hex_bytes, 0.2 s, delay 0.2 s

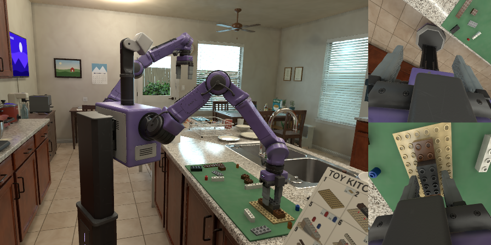R 359 467 914, 1 100 0, -95 0 -31, 44. L 0 -3 1517, 0 100 0, 66 0 -75, 94. Base. Camera 523, 1 18 98, 100 -3 0

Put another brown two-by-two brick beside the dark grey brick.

8307C57337ED7E7836871800800800800800800000800800800
